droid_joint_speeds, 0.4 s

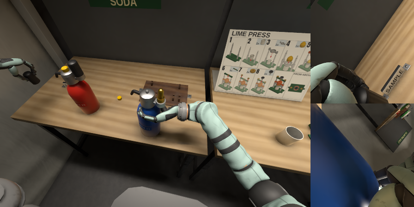R joints 37 13 -32 98 118 -63 -136, 430 122 172, 49 87 1, -87 49 0, 57, tips 9 3 105, 17 79 105, 3 66 105. L joints 49 98 -59 54 -52 53 111, 486 687 187, 11 7 -99, -99 13 -10, 26, tips 13 -21 104, 18 -58 105, 3 -60 105. Torso joints 221. Base. Head 12 43. Camera 149 20 558, 60 15 -78, 21 -98 -3

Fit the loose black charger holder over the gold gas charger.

[0.00, 0.00, 0.00, 0.00, 0.00, 0.00, 0.00, 0.48, 0.003, 0.001, -0.001, 0.000, 0.000, 0.000, 0.000, 0.000, 0.000, 0.36, 0.29, 0.20, 0.15, -0.34, 0.53, -0.29, 0.87, 0.000, 0.000, 0.000, 0.000, 0.000, 0.000, 0.000, 0.000, 0.000, 0.000, 0.000, 0.000, 0.000, 0.00, 0.00]
